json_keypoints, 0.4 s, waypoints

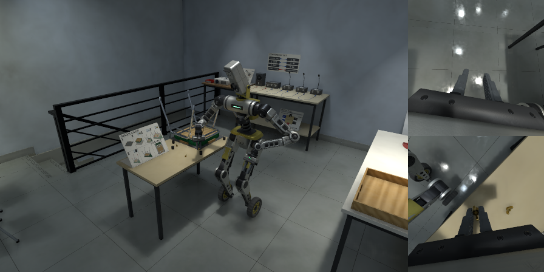R 299 -260 727, 0 1 -100, 87 -50 0, 14. L 330 267 720, 52 -7 -85, -14 -99 0, 34. Base. Camera 1750 1120 1720, -68 -62 -40, -67 74 0
{"right": {"points": [298.7, -261.2, 846.8, 284.5, -252.0, 726.8, 313.7, -268.9, 726.8]}, "left": {"points": [267.9, 275.9, 822.1, 326.7, 240.6, 720.0, 334.1, 293.9, 720.0]}, "base": [0.0, 0.0, 0.000]}

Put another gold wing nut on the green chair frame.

{"right": {"points": [299.8, -260.6, 846.9, 291.4, -255.0, 726.9, 308.8, -265.1, 726.9]}, "left": {"points": [267.6, 276.0, 822.1, 326.5, 240.5, 720.1, 333.9, 293.8, 720.1]}, "base": [0.0, 0.0, -0.186]}
